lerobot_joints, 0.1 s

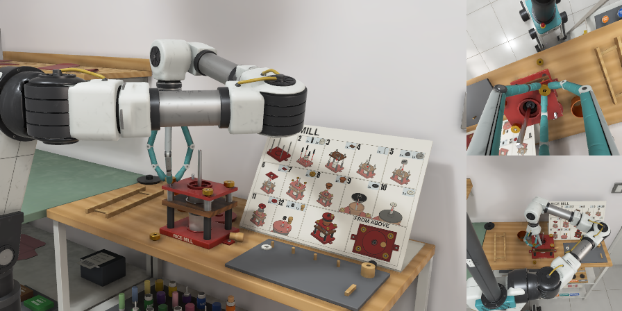R joints 93 56 -76 122 -83 102 -148, 384 -173 146, 0 0 -100, 82 58 0, 19, tips 0 -14 198, 13 7 198, -16 9 199. Torso joints 326. Base. Camera -531 -906 471, 83 50 -22, 52 -85 2
{"j1.pos": 93.4, "j2.pos": 55.7, "j3.pos": -76.3, "j4.pos": 122.4, "j5.pos": -82.7, "j6.pos": 101.8, "j7.pos": -147.8, "grip.pos": 11, "thumb_x.pos": 0.0, "thumb_y.pos": -14.1, "thumb_z.pos": 197.7, "index_x.pos": 13.2, "index_y.pos": 7.5, "index_z.pos": 198.1, "middle_x.pos": -15.8, "middle_y.pos": 8.9, "middle_z.pos": 198.8, "t1.pos": 326.1, "forward.pos": 0.0, "left.pos": 0.0, "turn_left.pos": 0.0}

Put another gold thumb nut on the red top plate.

{"j1.pos": 92.9, "j2.pos": 55.7, "j3.pos": -76.5, "j4.pos": 122.6, "j5.pos": -83.2, "j6.pos": 101.4, "j7.pos": -147.8, "grip.pos": 2, "thumb_x.pos": 0.0, "thumb_y.pos": -2.9, "thumb_z.pos": 194.1, "index_x.pos": -7.5, "index_y.pos": -0.1, "index_z.pos": 190.1, "middle_x.pos": 5.7, "middle_y.pos": -2.9, "middle_z.pos": 190.0, "t1.pos": 326.1, "forward.pos": 0.0, "left.pos": 0.0, "turn_left.pos": 0.0}
